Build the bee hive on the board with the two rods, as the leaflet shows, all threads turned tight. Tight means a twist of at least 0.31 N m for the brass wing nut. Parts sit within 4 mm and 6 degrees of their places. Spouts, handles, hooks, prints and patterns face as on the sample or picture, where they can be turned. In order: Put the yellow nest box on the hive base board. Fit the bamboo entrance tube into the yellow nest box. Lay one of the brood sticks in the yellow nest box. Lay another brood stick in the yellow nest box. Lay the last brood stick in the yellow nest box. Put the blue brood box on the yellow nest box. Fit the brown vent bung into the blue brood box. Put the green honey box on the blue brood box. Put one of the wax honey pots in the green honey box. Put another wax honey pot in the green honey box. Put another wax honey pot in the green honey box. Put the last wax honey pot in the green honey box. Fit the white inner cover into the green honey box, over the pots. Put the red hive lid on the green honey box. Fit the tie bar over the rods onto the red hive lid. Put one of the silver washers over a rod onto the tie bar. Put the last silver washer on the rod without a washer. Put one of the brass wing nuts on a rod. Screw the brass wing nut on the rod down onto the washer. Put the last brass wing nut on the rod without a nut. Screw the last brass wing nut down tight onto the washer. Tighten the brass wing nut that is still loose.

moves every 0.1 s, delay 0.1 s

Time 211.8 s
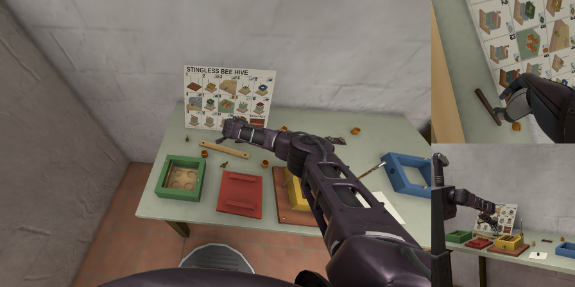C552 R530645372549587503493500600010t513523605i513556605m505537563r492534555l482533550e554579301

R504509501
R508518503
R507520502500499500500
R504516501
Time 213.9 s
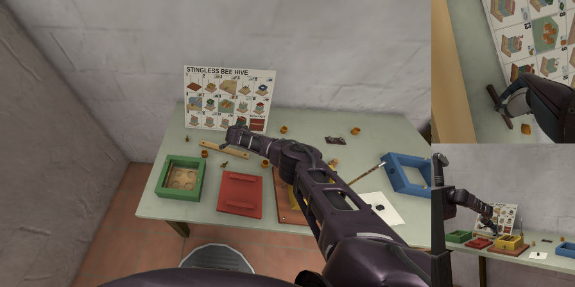C552 R533655373549587504492500600000t513531604i513548606m505537561r492534554l482533549e549585299

R499484499t501510497m500500497l501500498
R500469499500497500500t501509498i502489497r500500498e522481506
R500458498500494500500t501506499i502492498m500500497r500500498l500500498e529474506
R500450498500491500500t501506498i501493498r500501498e531470505
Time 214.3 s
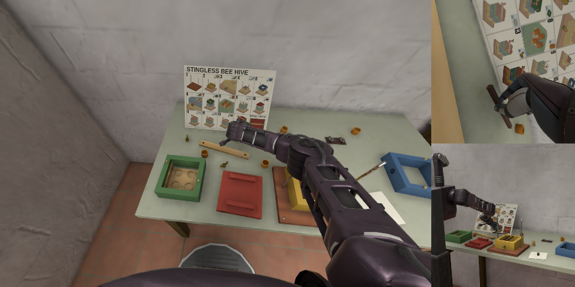C552 R533646373548587505489500599000t512531605i514548606m505537557r492533551l483533547e554581300

R499445499500488500500t501508497i501492497l500501499e531468502
R499442499500486500500t501509497e530467500
R499441498500485500500t501510497i501490497r499501499e529465498
R501443497499485500500t501511497m500500499l500501499
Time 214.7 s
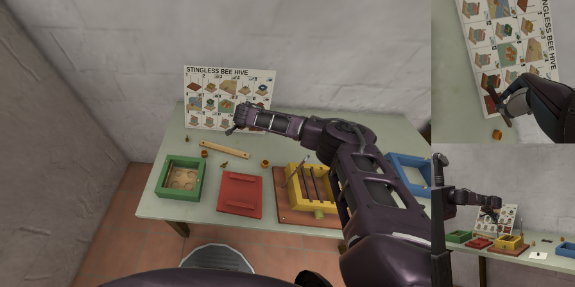C552 R533624373547587514472500596000t512531605i514548606m506537556r492534550l482533545e567568301

R503447495499485500500t502511496i502488496m500500498r500501498
R508455489500485500500t502510497r500501498l500501498
R516464480500485500500m500501498
R525477471500485500500
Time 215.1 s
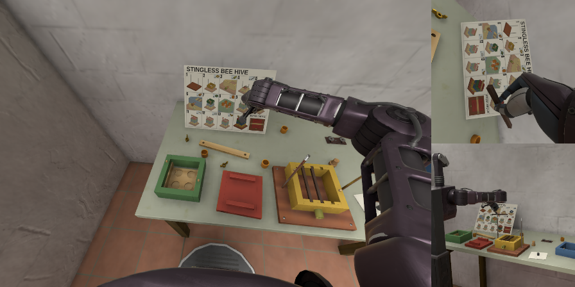C552 R536603370543587524451500587000t513531605i514548606m506537554r492535548l482535544e579555298

R532489464500485500500
R537496458500485500500e547492455
R538499456499485500500
R538500456499485500500
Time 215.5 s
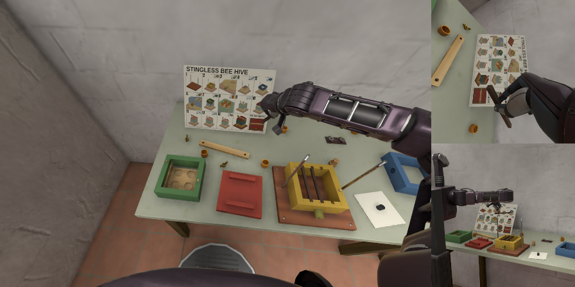C552 R551598353535587534431500573000t513530605i514547606m506538553r492536548l482535543e601550278

R539501456500485500500
R539501455500485500500
R539501456499485500500
R538505457499485500500
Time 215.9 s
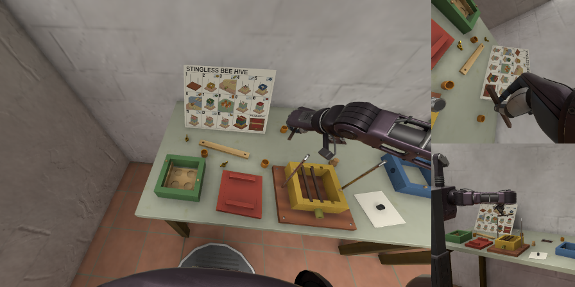C552 R566598337528587540419499558000t513530605i514547606m506538553r492536548l482535543e612549259

R537511460500485500500
R535520462499485499500
R532529466499486499500
R529536469499485500500t502510497i501491497
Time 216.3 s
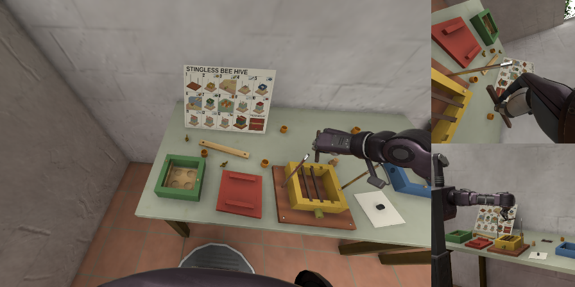C552 R580604321519587545408500539000t513530605i514547606m506538553r492536548l482535543e617550236

R528540470500485500500t502507498i501494498m500499501
R526541472500485499500m500499502r500500501l500499501
R524539474500486499500m500499503r500499502l500499502
R519534479500488500500
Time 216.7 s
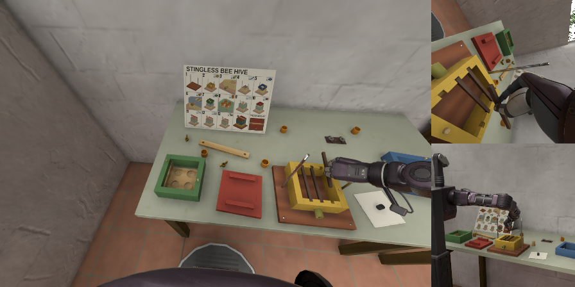C552 R593623308508587548401500517000t514530605i514548606m506537555r492535549l482534544e617551228

R512527486500492500500
R506519492500495499500
R502510497
R500503499
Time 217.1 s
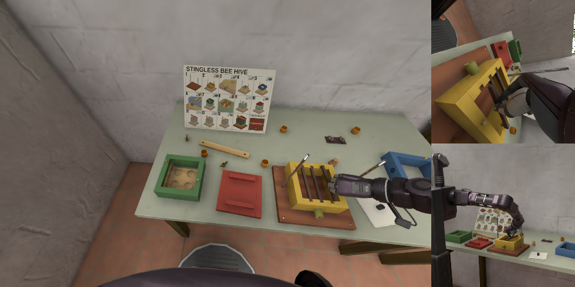C552 R597631303504587549400500509000t514530605i514548606m506537556r492535550l482534545e617552230

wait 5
R499499501
hold
hold
hold
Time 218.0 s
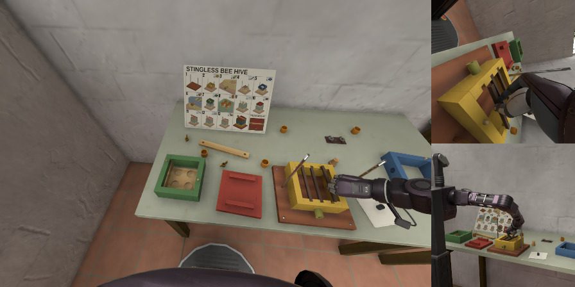C552 R597631303505587549400500509000t514530605i514548606m506537556r492535550l482534545e617552230

R499502500504499502500
R499504499508498503500
R500504499507498503500
hold
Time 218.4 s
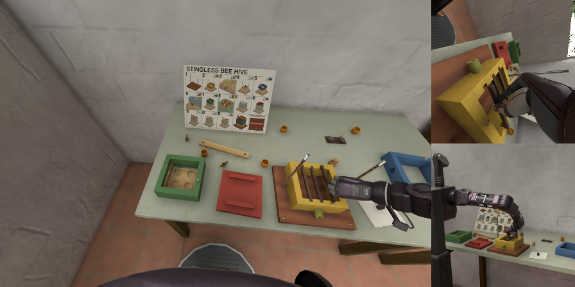C552 R597632303501584555400497507000t514530605i514548606m506537556r492535550l482534545e617552230

hold
hold
hold
R499501499501500500500
R499502498502500500500
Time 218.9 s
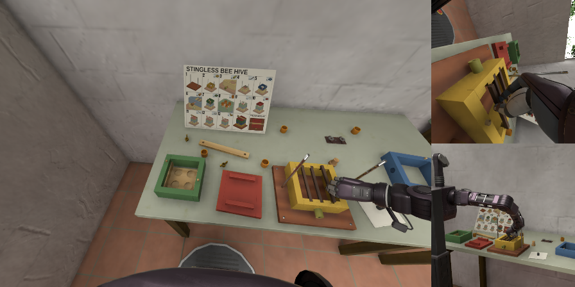C552 R597632303500583556400496506000t514530605i514548606m506537556r492535550l482534545e617552230

R500502499
hold
R499500501
R499500502
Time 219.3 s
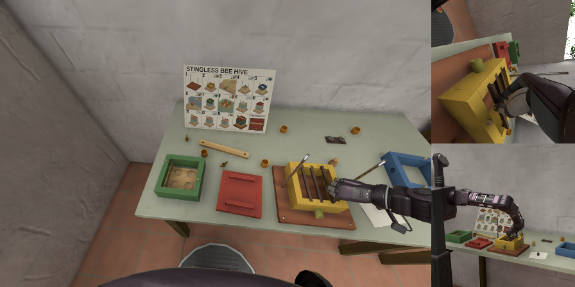C552 R597633303500582557400496506000t514530605i514548606m506537556r492535550l482534545e617553230

R498500502t500508498m500500501r500500501l501500501
R497500501
R497500500
R498500499
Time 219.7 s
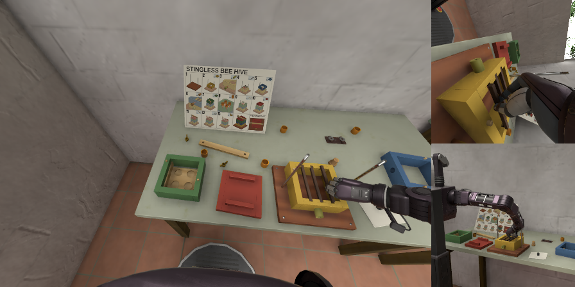C552 R597633304500582557400496506000t514531605i514548606m506537557r492535550l482534546e617553231

hold
R499500499
hold
R500500500
R500500501
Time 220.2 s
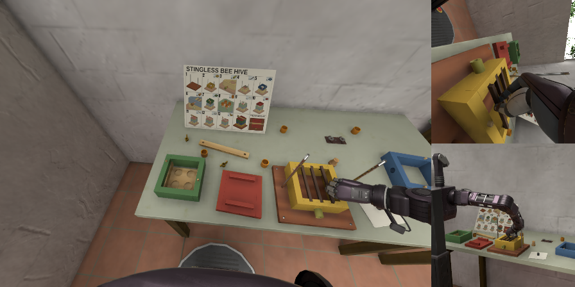C552 R597634303500582557400496506000t513531605i514548606m506537557r492535551l482534546e617553230

R499500501
hold
hold
R499501500
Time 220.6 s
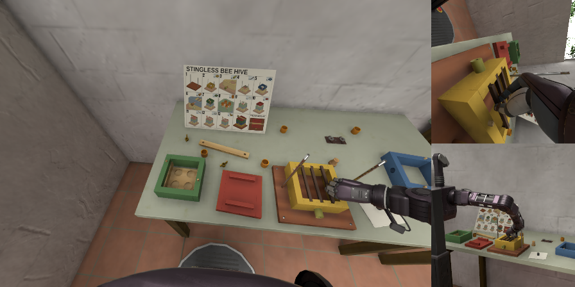C552 R597634303500582557400496506000t513531605i514548606m506537557r492535551l482534546e617553231

R499502501
R499503501
R499503500
R499504500
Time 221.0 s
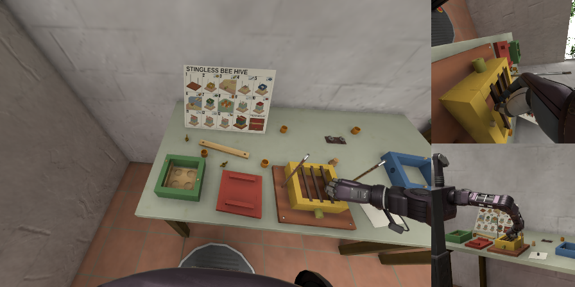C552 R597635303500582557400496506000t513531605i514548606m506537557r492535551l482534546e617553232

hold
hold
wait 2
Rt500505498i500494498
Rt500502499i500498499
